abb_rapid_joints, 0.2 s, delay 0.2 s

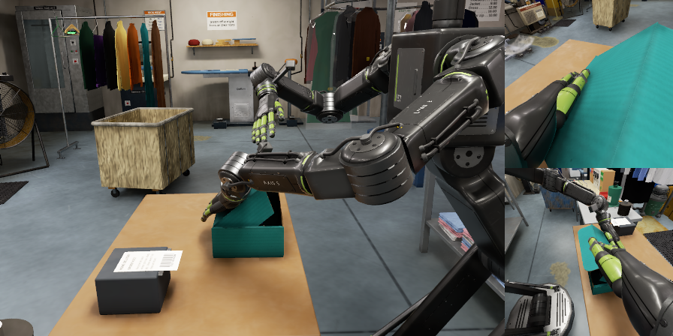R joints 40 48 -28 107 105 -90 -4, 365 -164 220, -51 26 -82, 48 88 -2, 28, tips 56 104 74, 26 141 100, 4 153 102, -18 145 97, -40 123 85. L joints 61 35 -80 81 99 -45 -3, 488 41 57, -36 -33 -87, -72 69 4, 30, tips 56 -104 74, 26 -144 96, 5 -153 102, -18 -145 97, -40 -123 85. Torso joints 434. Base. Camera 467 974 458, 0 -96 -28, -100 1 -2
T_ROB_R: MoveAbsJ [39.7,48.2,-27.8,107.2,105.1,-90.0,-3.9], vmax, fine, tool0;
T_ROB_R: g_MoveTo 28.4;
T_ROB_R: Set_thumb [55.5,103.7,74.3];
T_ROB_R: Set_index [26.3,141.3,99.9];
T_ROB_R: Set_middle [4.3,153.1,102.3];
T_ROB_R: Set_ring [-17.9,145.1,97.1];
T_ROB_R: Set_little [-39.7,123.1,84.9];
T_ROB_L: MoveAbsJ [60.9,34.7,-79.8,81.3,99.0,-44.6,-2.8], vmax, fine, tool0;
T_ROB_L: g_MoveTo 29.9;
T_ROB_L: Set_thumb [56.4,-103.6,74.5];
T_ROB_L: Set_index [26.4,-143.8,96.3];
T_ROB_L: Set_middle [4.5,-153.4,101.9];
T_ROB_L: Set_ring [-18.0,-145.1,97.3];
T_ROB_L: Set_little [-39.8,-123.1,84.8];
Set_torso [434.5];
Set_base [0.0,0.0,0.0];

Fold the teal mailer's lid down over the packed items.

T_ROB_R: MoveAbsJ [44.9,44.8,-33.1,108.3,111.0,-95.5,15.6], vmax, fine, tool0;
T_ROB_R: g_MoveTo 28.5;
T_ROB_R: Set_thumb [56.0,103.5,74.2];
T_ROB_R: Set_index [26.7,143.8,96.1];
T_ROB_R: Set_middle [4.0,153.4,102.1];
T_ROB_R: Set_ring [-17.6,144.6,97.6];
T_ROB_R: Set_little [-39.8,123.3,84.2];
T_ROB_L: MoveAbsJ [61.0,34.6,-80.0,81.2,98.9,-45.0,-2.8], vmax, fine, tool0;
T_ROB_L: g_MoveTo 29.0;
T_ROB_L: Set_thumb [55.7,-103.6,74.4];
T_ROB_L: Set_index [26.4,-140.8,99.3];
T_ROB_L: Set_middle [4.0,-152.9,102.5];
T_ROB_L: Set_ring [-17.7,-144.7,97.8];
T_ROB_L: Set_little [-39.8,-123.1,84.7];
Set_base [0.0,0.1,0.0];
